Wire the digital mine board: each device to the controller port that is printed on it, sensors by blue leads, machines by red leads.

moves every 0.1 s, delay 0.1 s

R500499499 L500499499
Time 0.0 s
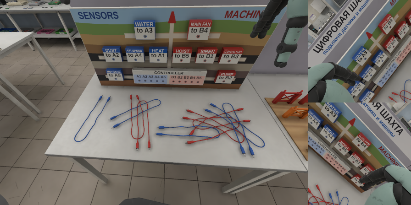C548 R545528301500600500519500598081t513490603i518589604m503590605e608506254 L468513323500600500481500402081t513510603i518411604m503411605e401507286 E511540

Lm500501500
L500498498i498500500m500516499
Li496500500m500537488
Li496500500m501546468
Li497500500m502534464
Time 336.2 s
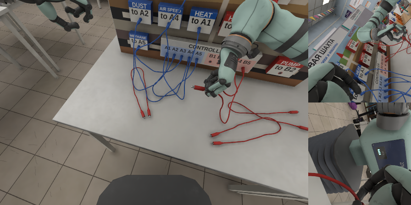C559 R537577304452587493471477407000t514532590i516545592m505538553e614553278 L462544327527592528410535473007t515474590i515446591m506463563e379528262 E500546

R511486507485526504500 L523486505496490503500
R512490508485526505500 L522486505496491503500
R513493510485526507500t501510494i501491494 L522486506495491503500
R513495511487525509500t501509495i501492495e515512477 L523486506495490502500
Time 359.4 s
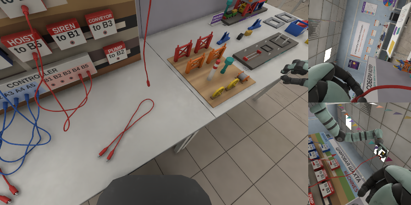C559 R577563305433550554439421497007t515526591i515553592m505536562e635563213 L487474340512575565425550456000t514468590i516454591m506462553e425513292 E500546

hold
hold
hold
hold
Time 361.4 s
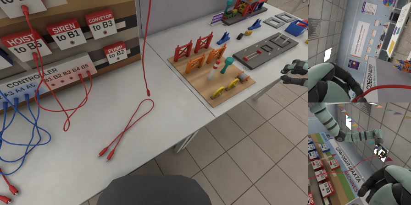C559 R577563305433550554439421497007t515526591i515553592m505536562e635563213 L487474340512575565425550456000t514468590i516454591m506462553e425513292 E500546

hold
hold
hold
hold
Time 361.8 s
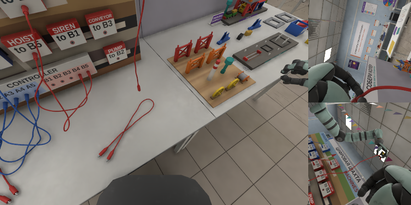C559 R577563305433550554439421497007t515526591i515553592m505536562e635563213 L487474340512575565425550456000t514468590i516454591m506462553e425513292 E500546

hold
hold
hold
hold
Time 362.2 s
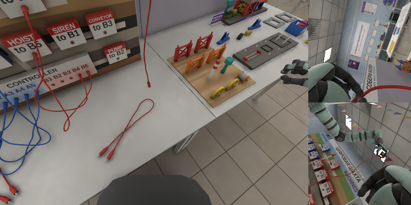C559 R577563305433550554439421497007t515526591i515553592m505536562e635563213 L487474340512575565425550456000t514468590i516454591m506462553e425513292 E500546

hold
hold
hold
hold
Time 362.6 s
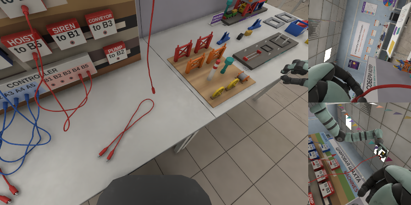C559 R577563305433550554439421497007t515526591i515553592m505536562e635563213 L487474340512575565425550456000t514468590i516454591m506462553e425513292 E500546

hold
R498498499 L497498501
R496497500499500499500 L487498514
R492496502499500498500 L476500528500501500500
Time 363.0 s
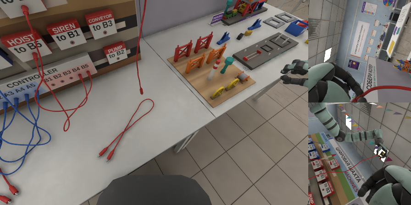C559 R577563305433550554439421497007t515526591i515553592m505536562e635563213 L487474340512575565425550456000t514468590i516454591m506462553e425513292 E500546

R487494505498500497500 L467508535500502500500t501494497i500506497
R484493507497499496500 L462517533500504500500t501493497i501507497
R482493508497499496500 L466531513500508500500t501492496i501508496e479536506
R481492508496500496500 L473544491501511500500t502491495i502509495
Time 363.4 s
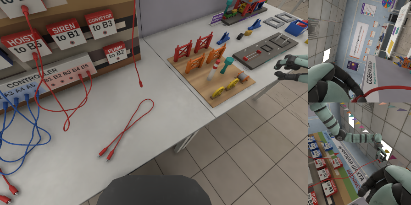C559 R572562307435555552435424499007t515526591i515553592m505536562e635558217 L474478354515575564423550459000t514468590i516454591m506462553e421518293 E500546

R480491507496500495500 L479549478501512500500t502489494i502510494
R480491507496500495500 L483550473500513500500t502488493
R481491508496500496500 L484551472499514500500
R481492508496500496500 L484551473498514500500
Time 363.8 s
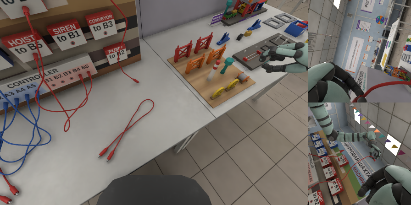C559 R563559312439564547429429504007t515526591i515553592m505536562e636545227 L464503346528574561417551476000t514468590i516455591m506462553e404547292 E500546

R480492508495500496500 L484551473499513501500
R481492508495500496500e493473520 L485551472499513501500e484550482
R482492507496501495500e494484519 L485550473498510500500
R483491507496501496500 L485550474497506500500
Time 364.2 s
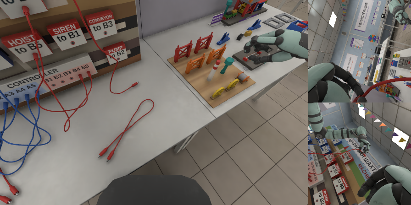C559 R555556316443571542425435510007t515526591i515553592m505536562e633534235 L458525335538574555414550492000t515468590i517455591m506462553e396569283 E500546

R483491507495500496500 L486550475497500500500
R482492507495500496500 L486551475496494499500
R481491508495501496500 L486552475495490499500
R480491508494501497500 L486553475495487499500e496544452
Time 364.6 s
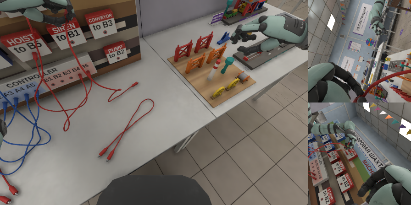C559 R547553320448577536421440515007t515526591i515553592m505536562e631536245 L451548324537576553415551486000t515468590i517455591m506462553e390589265 E500546

R480491509494501497500 L485552476495486499500e501543448
R481491509495501496500 L485552477496487498500
R481491509495501496500 L485552477496487498500
R481492508494501497500 L485551478496487498500
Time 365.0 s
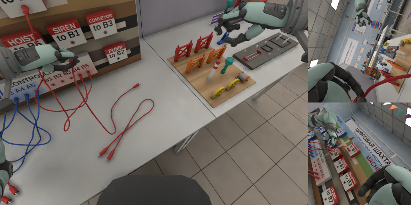C559 R539551324453583530418447521007t515526591i515553592m505536562e627536257 L444573315528578556422553466000t514468590i517455591m506462553e393608239 E500546

R482492508494501498500 L482551485496487498500
R484493508495501498500 L479551494497488498500
R502500496501500500500 L498498499500500500500
hold
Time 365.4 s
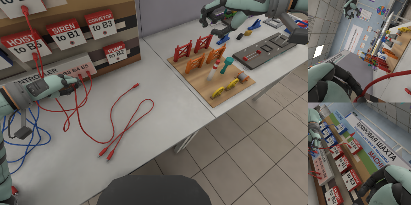C559 R532549328456587523417451526007t515526591i515553592m505536562e623535265 L440584310524579556427553457000t514468590i517455591m506462553e396612229 E500546

hold
hold
hold
Lt502491495i501508495e496497499
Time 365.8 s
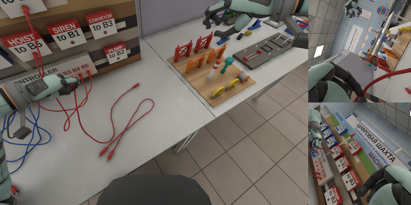C559 R534549326455586526417450524007t515526591i515553592m505536562e625535261 L440583310524579557427553457000t514468590i517455591m506462553e396612229 E500546

Lt501495498i500505498e482486493
Le468474488
Le463466487
Le465461488
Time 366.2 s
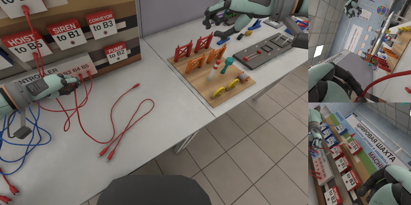C559 R534549326455586525417450524007t515526591i515553592m505536562e625535261 L440584311524579556427553457000t514468591i516454592m506462553e388606226 E500546

Le468458490
Le471455492
Le475452495
Le479452496
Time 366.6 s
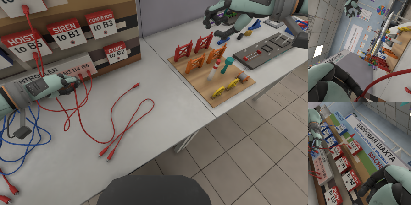C559 R534549326455586525417450524007t515526591i515553592m505536562e625535261 L440583311524579556427553457000t514468591i516454592m506462553e371582220 E500546

Le489469500
hold
hold
hold
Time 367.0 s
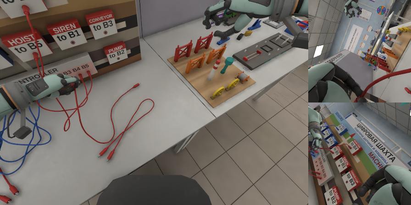C559 R534549326455586525417450524007t515526591i515553592m505536562e625535261 L440583311524579556427553457000t514468591i516454592m506462553e368574220 E500546

L493497502500497500500
L486499506499495499500
L483518509498494499500e502506496
L482538513498495499500e505513497
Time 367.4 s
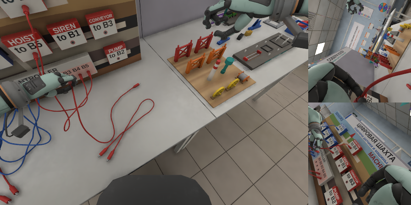C559 R534549326455586525417450524007t515526591i515553592m505536562e625535261 L437583312523579557429553454000t514468591i516454592m506462553e368574219 E500546

L481545518499496500500t501493496i501506496e506517501
L481542522500497500500t501492496i501508496e506515508
L480535526500498500500t502490495i502509495
L479527529499498500500t502489494i502510494
